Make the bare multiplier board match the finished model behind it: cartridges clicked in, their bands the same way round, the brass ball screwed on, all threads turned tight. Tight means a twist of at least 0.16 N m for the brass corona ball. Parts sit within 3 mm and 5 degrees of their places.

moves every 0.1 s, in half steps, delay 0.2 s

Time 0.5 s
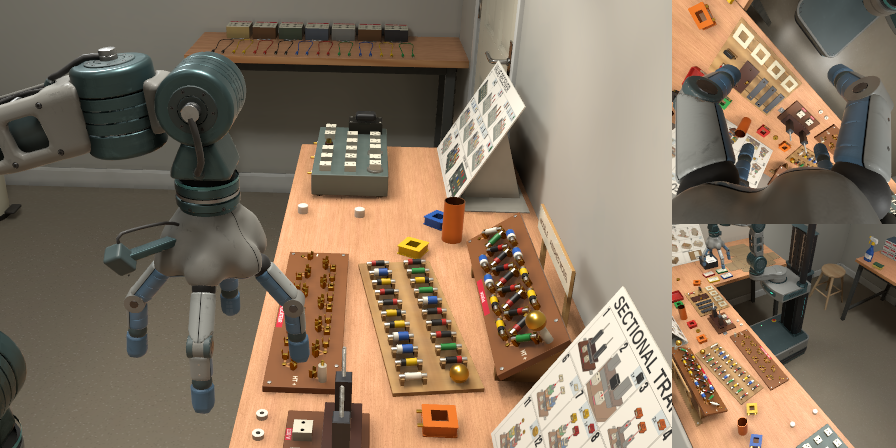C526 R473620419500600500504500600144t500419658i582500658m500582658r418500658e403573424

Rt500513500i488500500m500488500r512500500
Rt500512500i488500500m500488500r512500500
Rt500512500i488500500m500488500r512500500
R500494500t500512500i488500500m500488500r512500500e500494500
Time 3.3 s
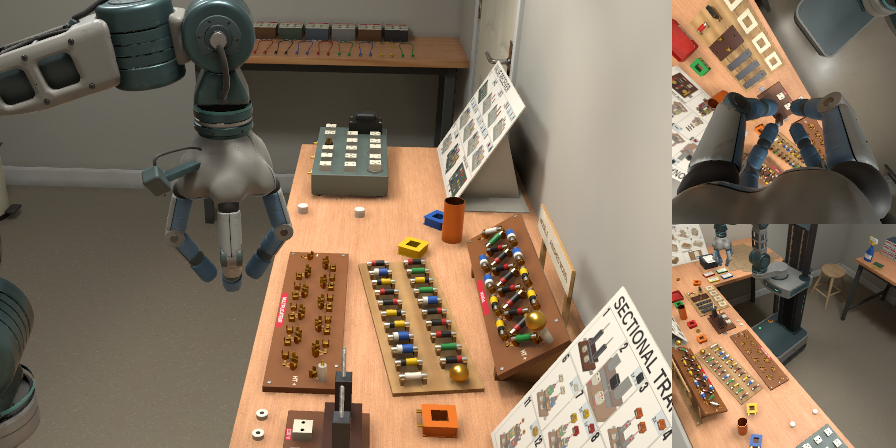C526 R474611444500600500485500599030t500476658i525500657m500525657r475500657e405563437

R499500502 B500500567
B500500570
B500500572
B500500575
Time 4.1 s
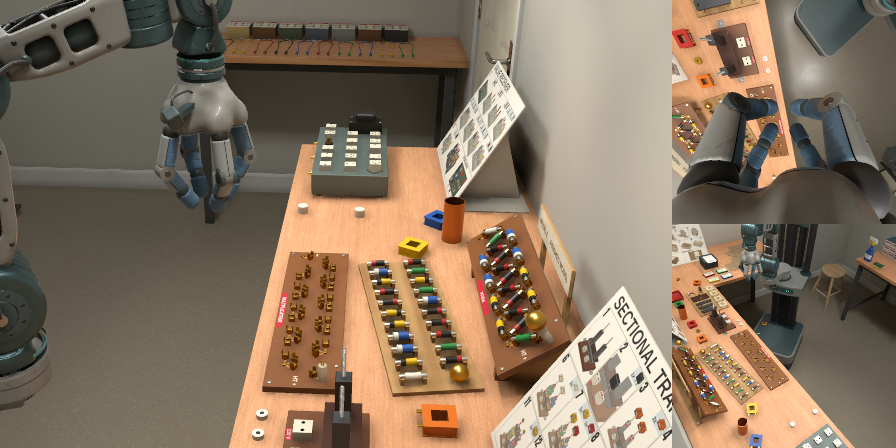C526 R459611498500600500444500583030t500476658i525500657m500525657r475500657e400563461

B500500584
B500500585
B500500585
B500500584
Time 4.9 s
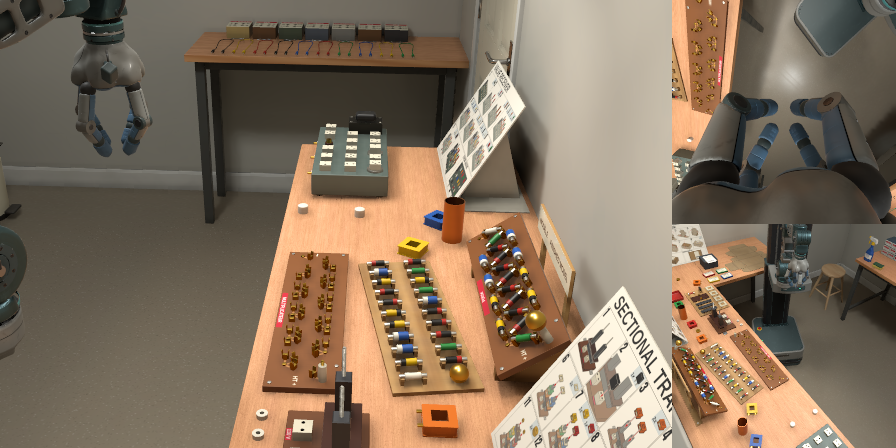C526 R414611546500600500410500544030t500476658i525500657m500525657r475500657e381563484

B500500575
B500500572
B500500569
B500500566
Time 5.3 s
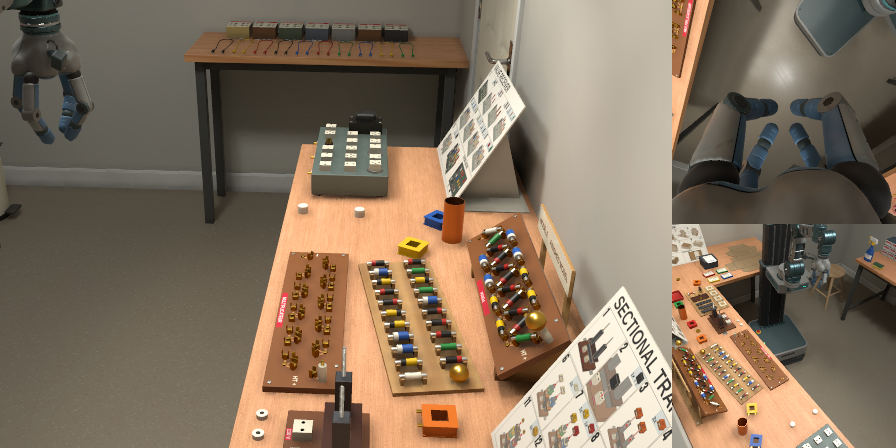C526 R386611559500600500402500521030t500476658i525500657m500525657r475500657e369563491

B500500561
B500500557
B500500553
B500500548
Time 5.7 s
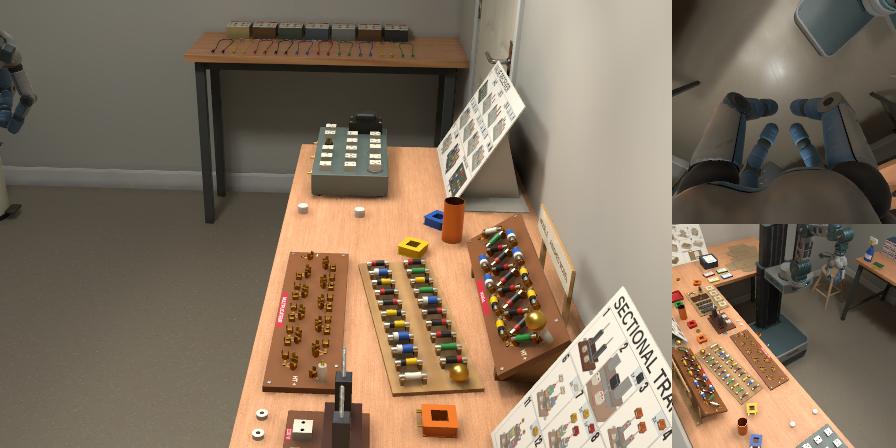C526 R360611565500600500400500501030t500476658i525500657m500525657r475500657e358563495

B500500543
B500500537
R502500501 B500500532
B500500527
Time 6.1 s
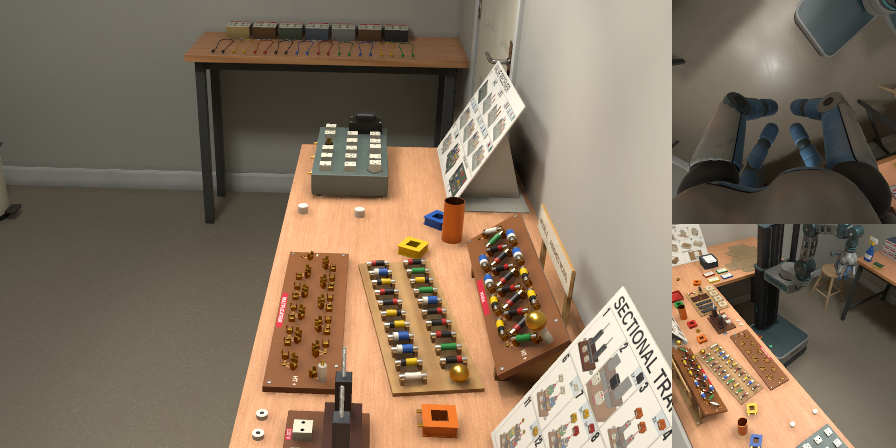C526 R341611566500600500401500486030t500476658i525500657m500525657r475500657e349563496

B500500522
B500500516
R503500500 B500500509
hold
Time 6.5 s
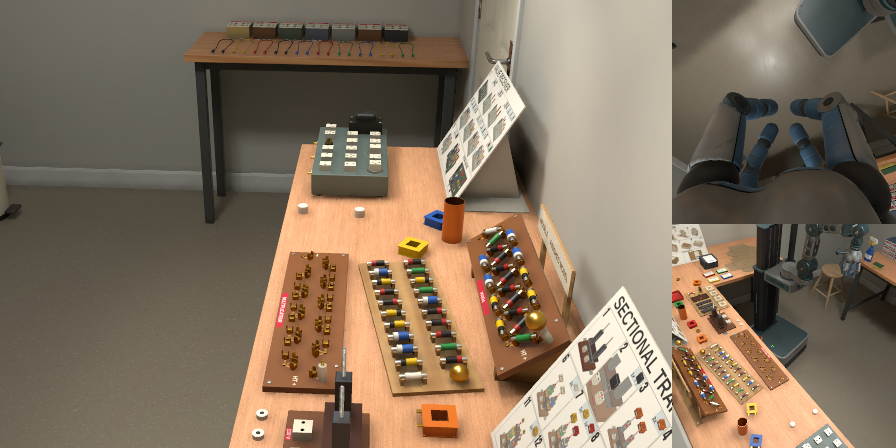C526 R330611565500600500403500477030t500476658i525500657m500525657r475500657e344563496

B504500496
B511500487
B520500477
B529499467
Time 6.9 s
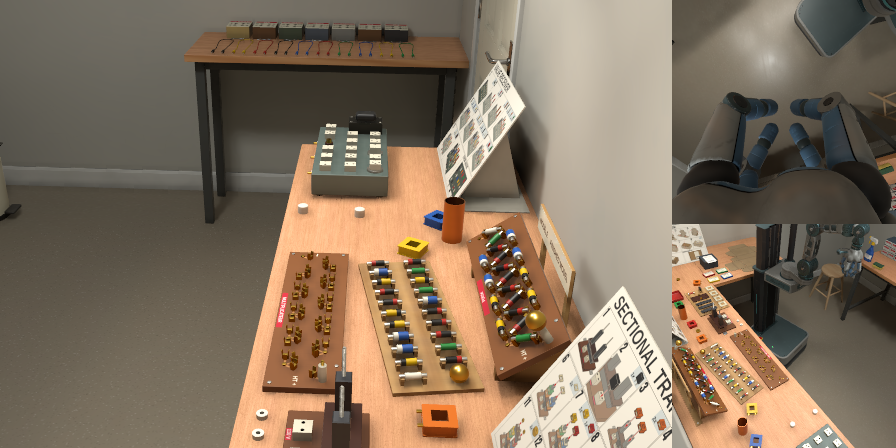C526 R328610565500600500403500476030t500476658i525500657m500525657r475500657e343563497

R503500502 B536499457
B543498450
B550497444
B556497438
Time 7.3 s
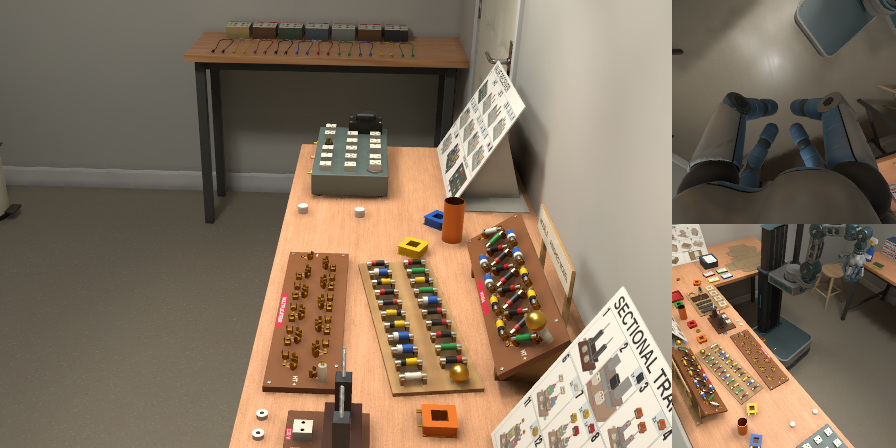C526 R338611578500600500401500485030t500476658i525500657m500525657r475500657e346563508

B560496434
B563496429
R503500500 B566495426
B568495425
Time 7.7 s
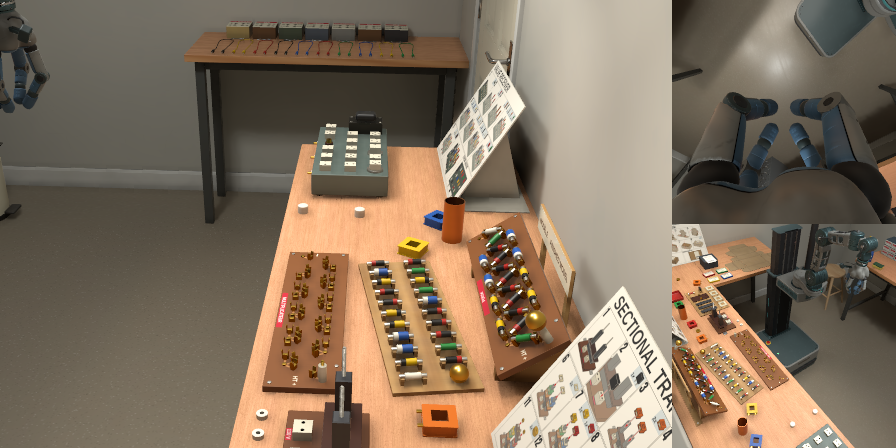C526 R361611601500600500400500504030t500476658i525500657m500525657r475500657e356563531

B569495425
B568495426
B566495427
B563496431
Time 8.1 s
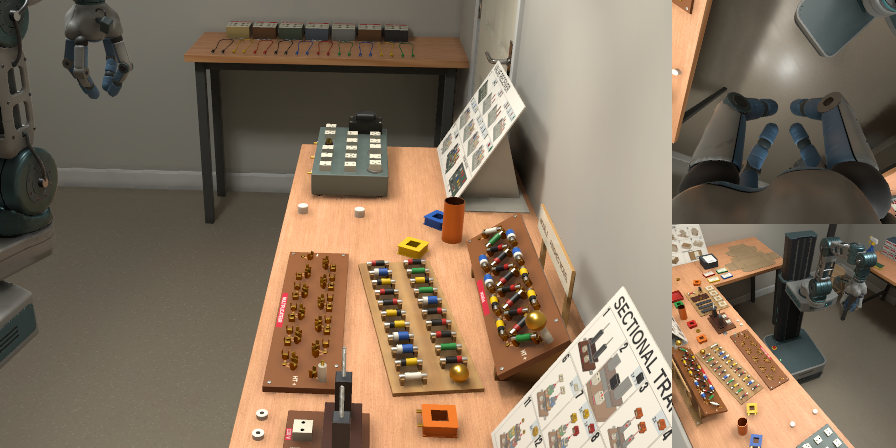C526 R396611623500600500404500528030t500476658i525500657m500525657r475500657e374563556

B559496436
B554496440
B549497446
B542498455
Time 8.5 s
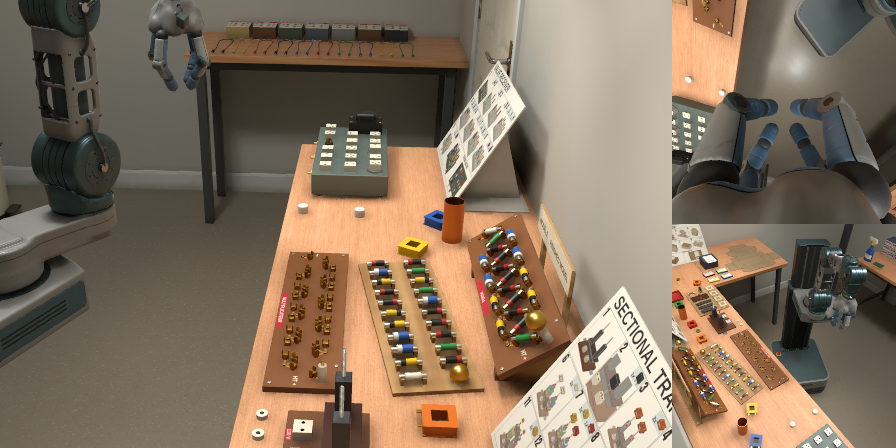C526 R431611635500600500412500548030t500476658i525500657m500525657r475500657e395563575

B535498463
B527498470
R498498499 B518499480
B510499491
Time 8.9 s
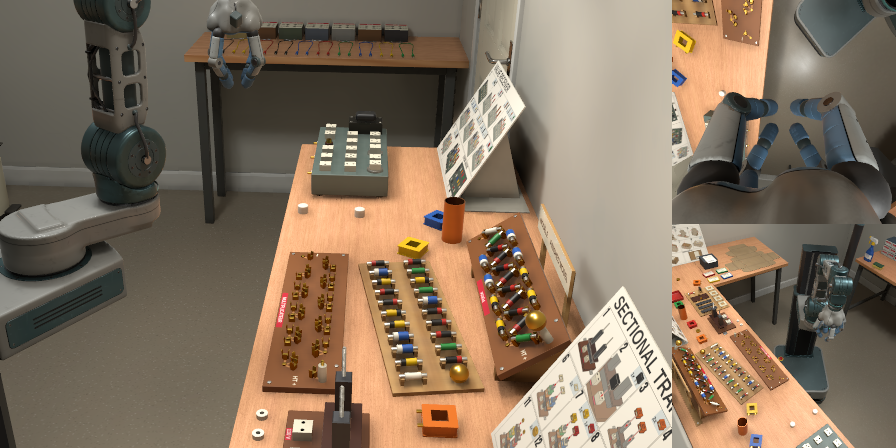C526 R457611639500600500421500561030t500476658i525500657m500525657r475500657e412563585

R494498501
hold
hold
hold
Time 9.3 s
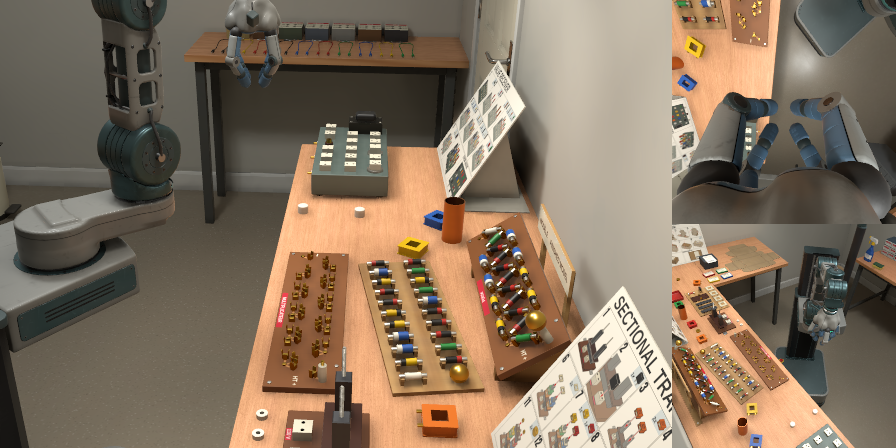C526 R463611641500600500423500563030t500476658i525500657m500525657r475500657e417563588

hold
hold
hold
hold
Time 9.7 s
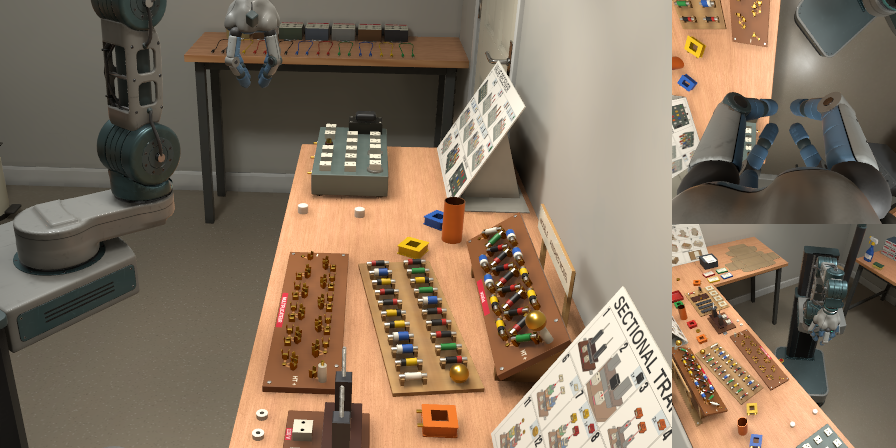C526 R463611640500600500423500564030t500476658i525500657m500525657r475500657e417563588

hold
R503500500500502500500
R508504499500508500500
R520508498501518498500
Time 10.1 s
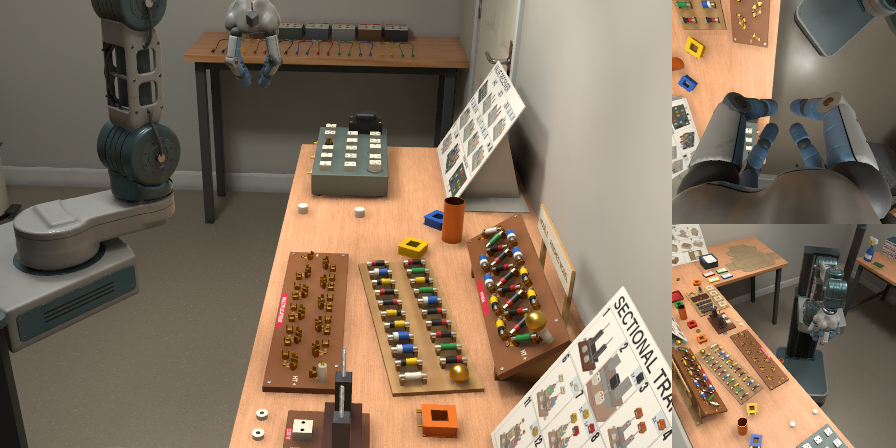C526 R464611640500600500423500564030t500476658i525500657m500525657r475500657e417563588

R532512495501528498500
R543514491501538498500
R553520488502548497500
R562524483505558497500
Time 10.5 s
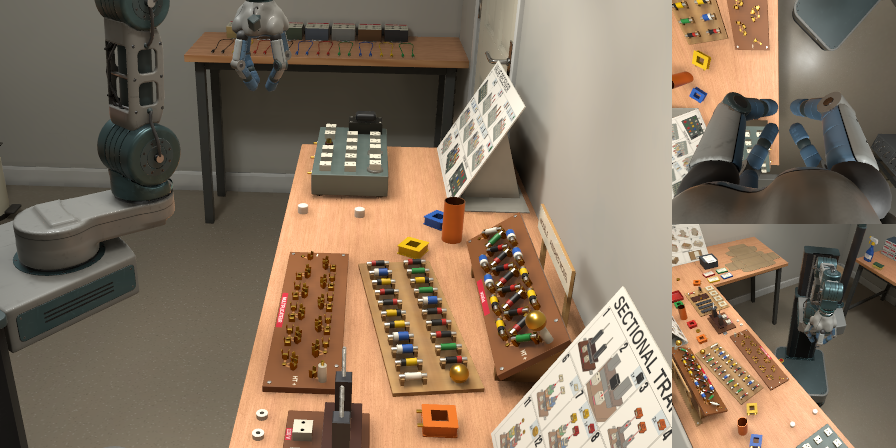C526 R469612639501600501434500575030t500476658i525500657m500525657r475500657e418563589

R571528477505566497500
R582530468505574497500
R589534458508582496500e529504505
R592540448511590496500e530506501
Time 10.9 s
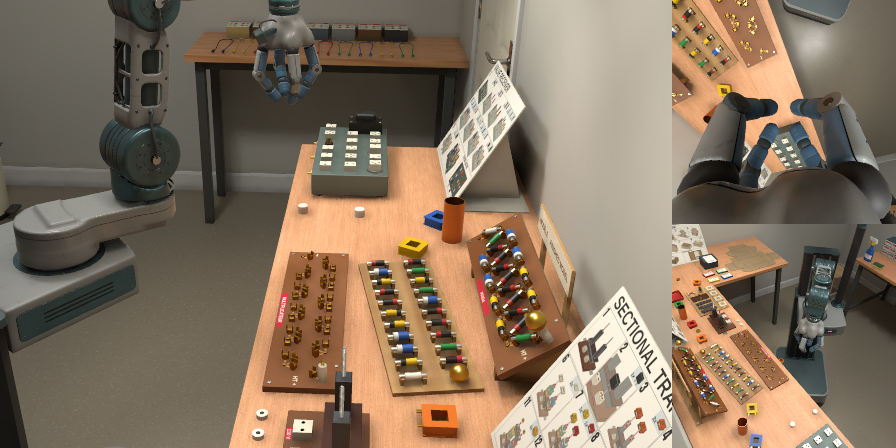C526 R483618635503600503474498597030t500476658i525500657m500525657r475500657e423564590

R594544436512596497500e535506497
R595546425512602497500e539508493
R594548414514606498500e541510487
R591550401516610500500e542512482
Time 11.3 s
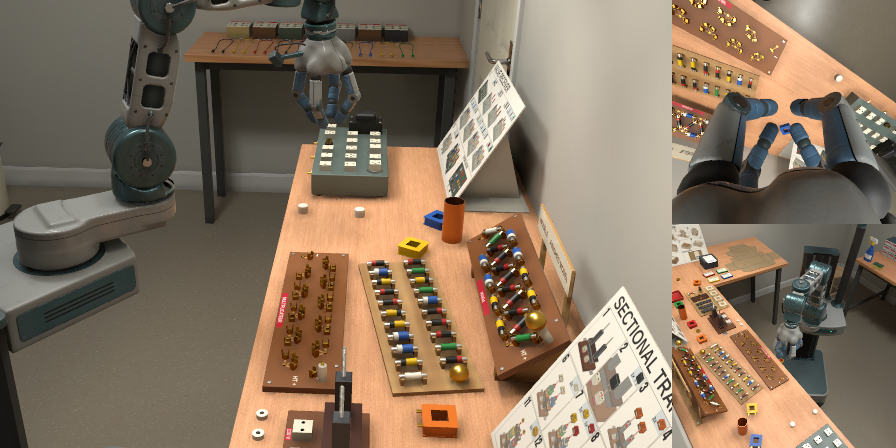C526 R503627623508599506540491591030t500476658i525500657m500525657r475500657e430565591

R587552390517614498500e543512475
R579554381520614498500e539512467
R568554372522614497500e535514462
R557554367524616499500e532516456
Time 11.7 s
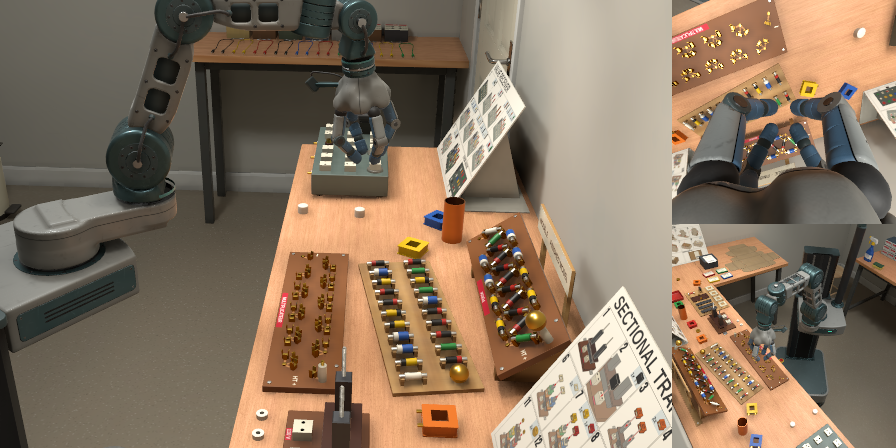C526 R522638601514599509594484530030t500476658i525500657m500525657r475500657e440568587

R545554362526614500500e530518452
R535552362527612498500e525518449
R524552363528608497500e519518446
R513550365528604497500e513518444
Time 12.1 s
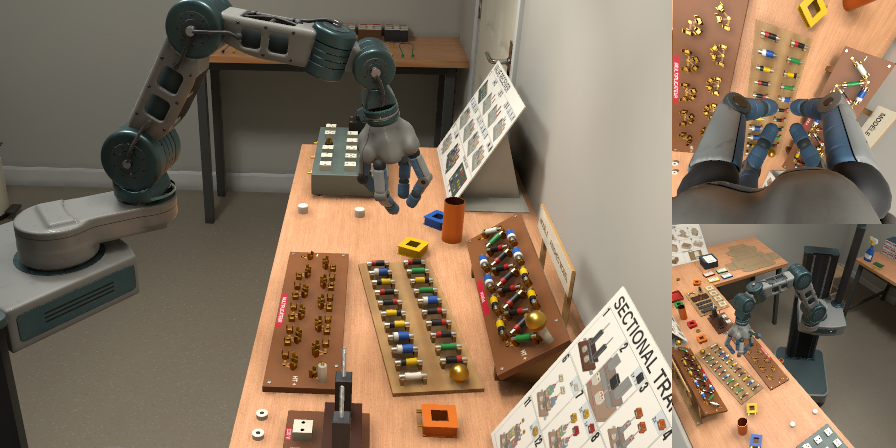C526 R534650572523597511584486447030t500476658i525500657m500525657r475500657e448572577

R503546370528598497500e508518445
R494542378528592497500e504518447
R488538389527586495500e500516452
R484536398525578494500e498516455
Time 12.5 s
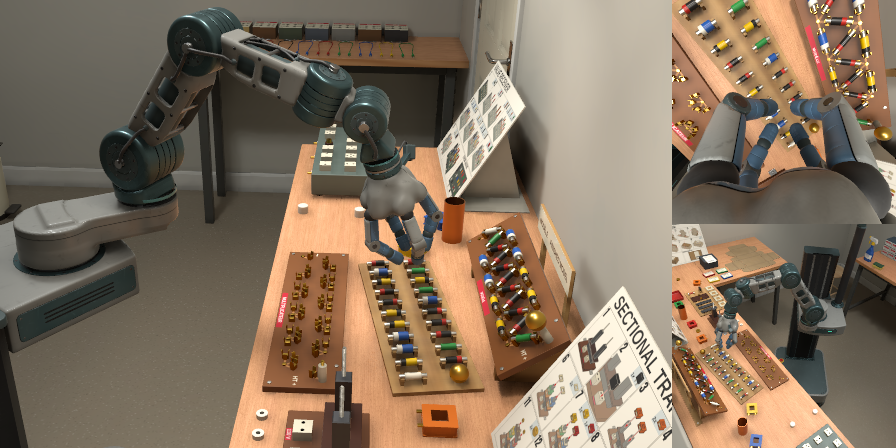C526 R536660544533594510524502403030t500476658i525500657m500525657r475500657e452576565

R482532410524570496500e495518461
R481526421521560496500
R481522434518550496500
R482518448515540494500
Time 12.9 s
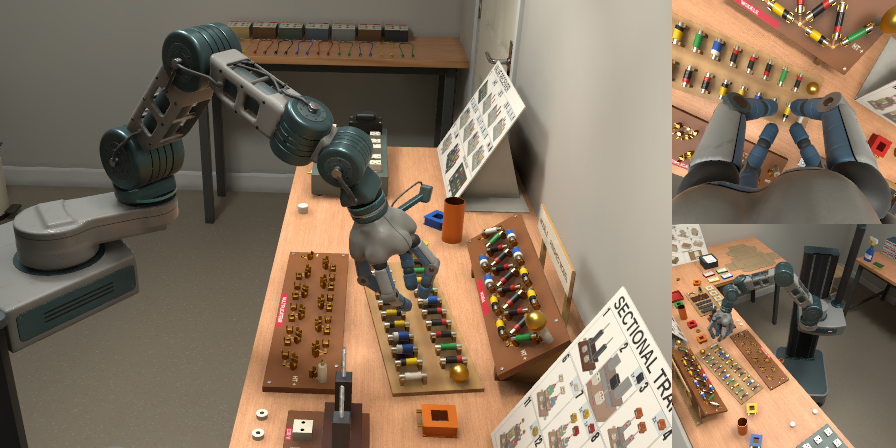C526 R533668523540591507469521407030t500476658i525500657m500525657r475500657e452580555

R485514460511530496500
R490508477507520498500
R496504486503512500500
hold
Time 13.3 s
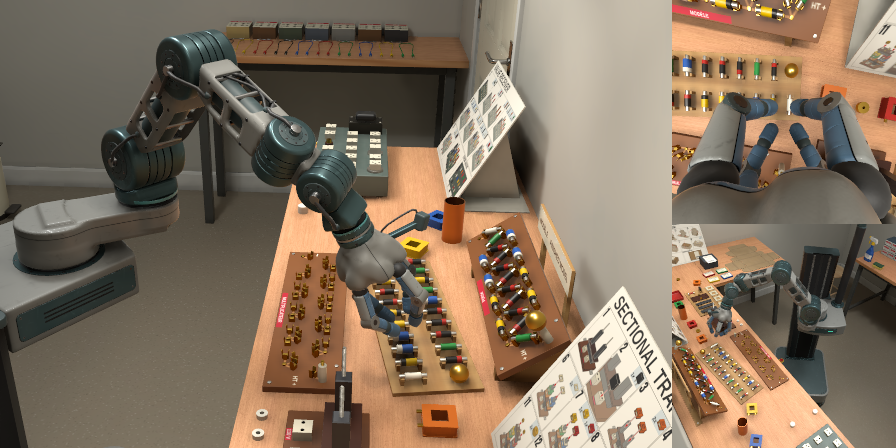C526 R529671512545589505446531422030t500476658i525500657m500525657r475500657e450581549

R500500500500500500500
hold
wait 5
R507488501i499500500m500499500r501500500
R517480501494500501500
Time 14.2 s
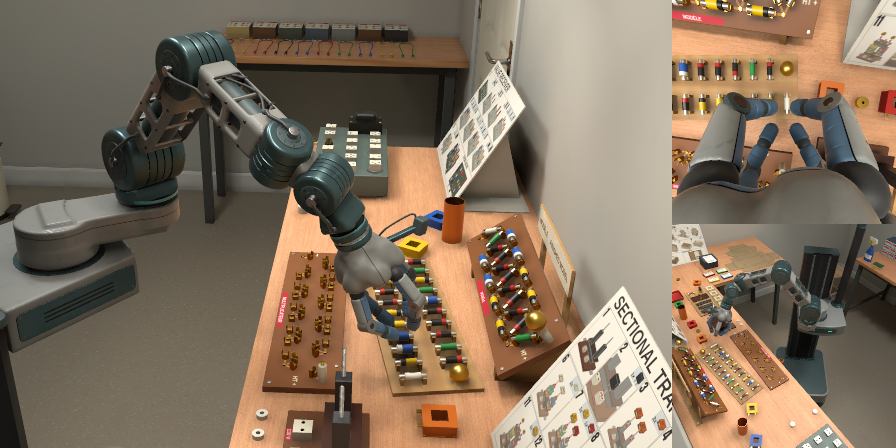C526 R529671511545589504444532424030t500476658i525500657m500525657r475500657e450581548

R536498503479504507500e520510536
R550526504471508510500e538526545
R543564506489502504500e541540507
R524588499514496496500
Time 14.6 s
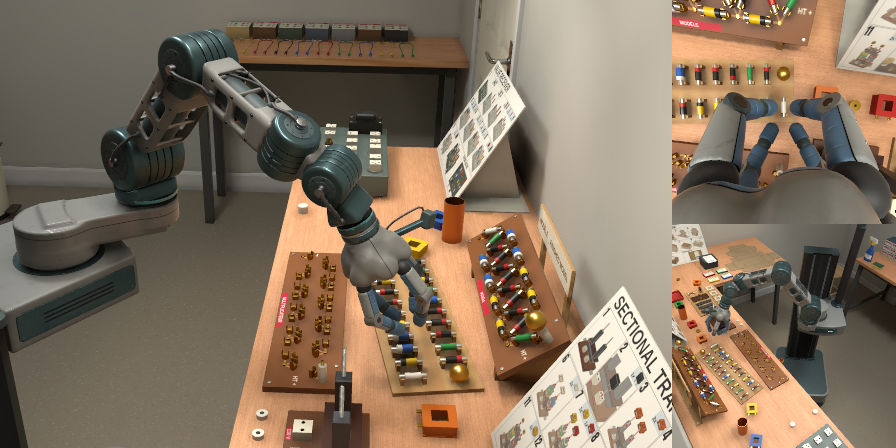C526 R533670511544590498442526423029t500476658i524500657m500524657r476500657e452582551

R507580491522496492500
R502552497516496492500
R499524504508498496500
R497508500
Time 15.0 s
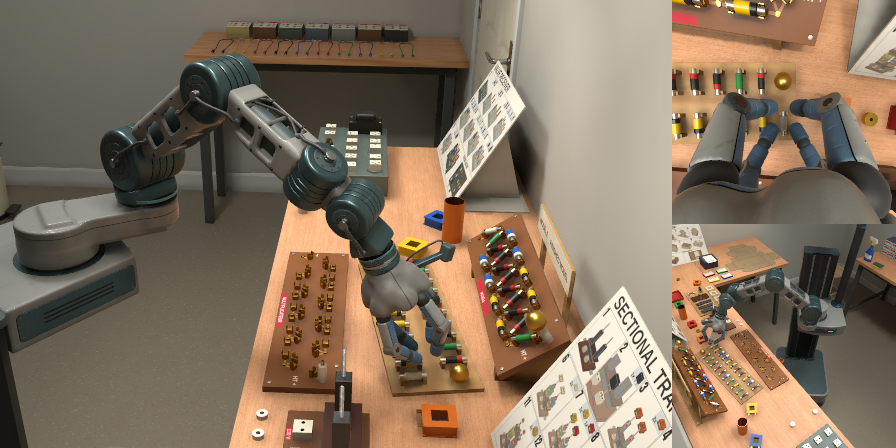C526 R539685511544590500442528423029t500476658i524500657m500524657r476500657e459591546

hold
hold
R500506500500498500500
R498514499
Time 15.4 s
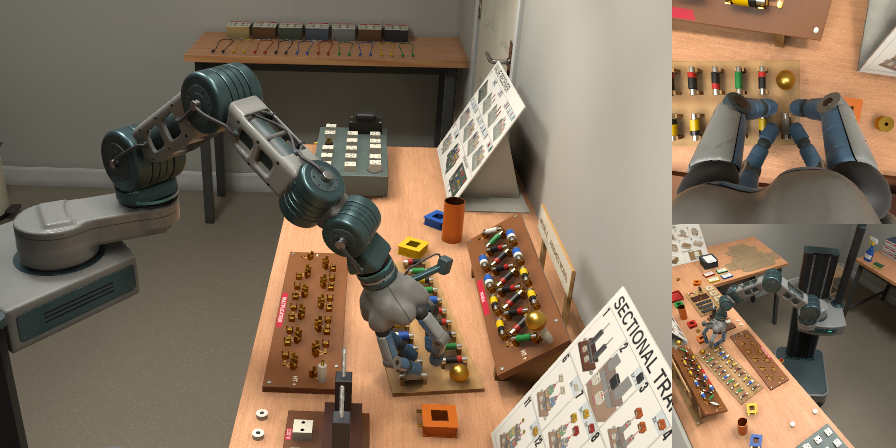C526 R539688511545589504444532424029t500476658i524500657m500524657r476500657e460592543

R498520496501498498500
R497522495
R497526498
R500526500
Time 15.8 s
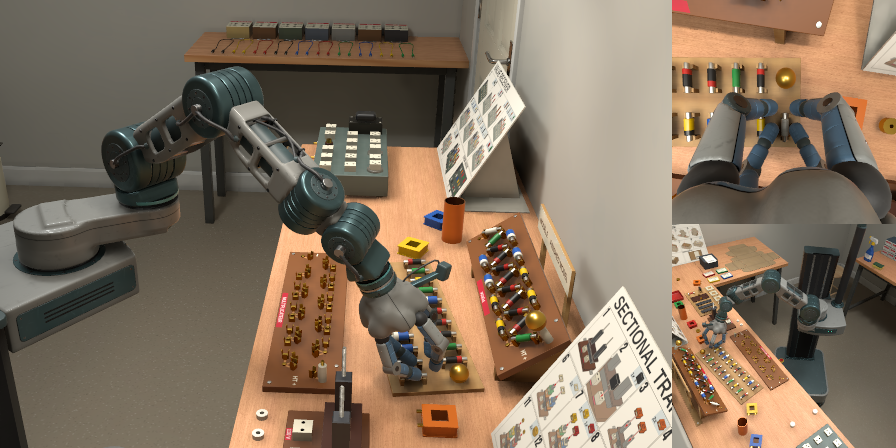C526 R539691511545589505445532423029t500476658i524500657m500524657r476500657e460594542

R500516500
hold
hold
Rt500505500i496500500m500497501r503500501
hold
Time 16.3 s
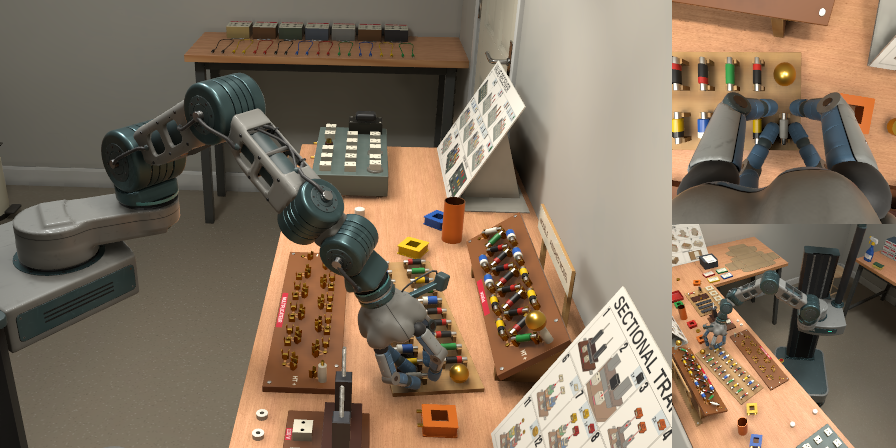C526 R539695510546589505445533423028t500476658i524500657m500522657r477500657e461596541

Rt500505500i496500500m500497501r503500501
Rt500505500i495500500m500501500r499500500
Rt500505500m500502500r498500500
Rt500502500i498500500m500499500r501500500
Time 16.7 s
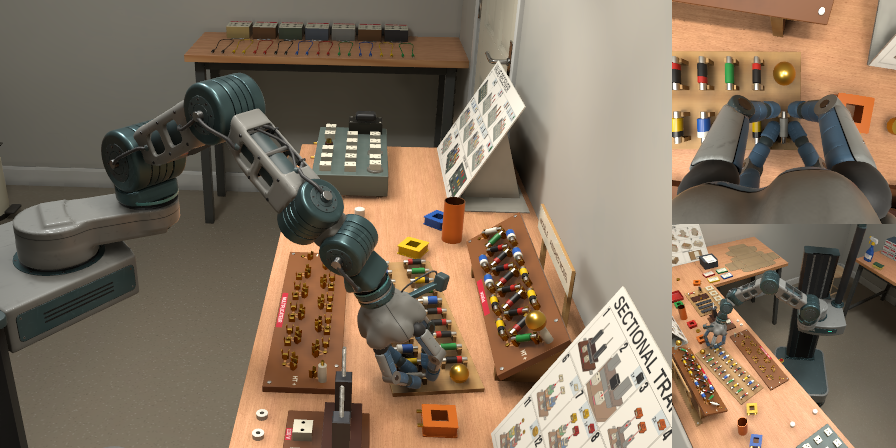C526 R539695510546589505445533423020t500481658i520500657m500520658r480500658e461596541

Rt500505497i493500496m500490496r510500496
Rt500512492i481500488m500478489r522500489
Rt500519487i471500479m500468479r532500479
Rt500517489i474500481m500466477r534500477
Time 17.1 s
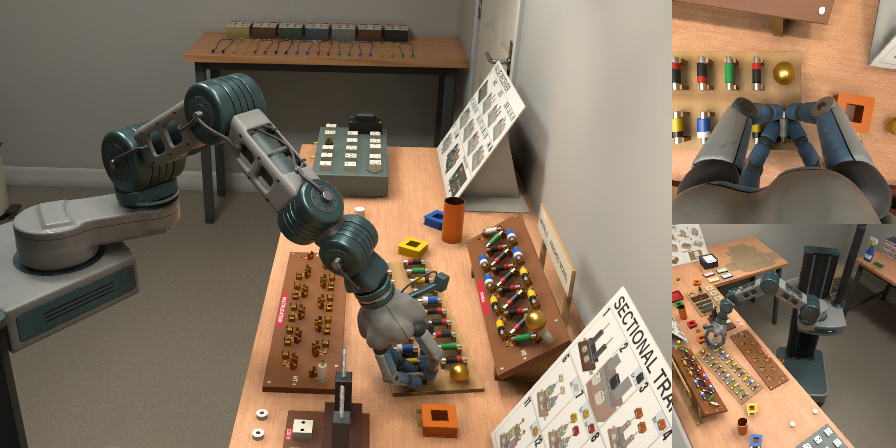C526 R539695510545589505445533423013t500486656i514500656m500518657r481500657e461596541

Rt500514491i478500484
R500490500
R502478501
R500468500
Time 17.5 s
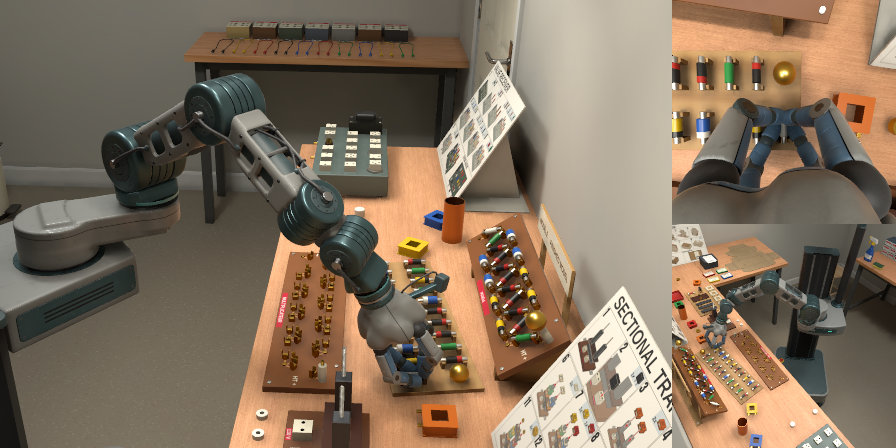C526 R539695510545589505445533423007t500491653i508500651m500517656r483500656e461596541

R500466500
R500476500
hold
hold
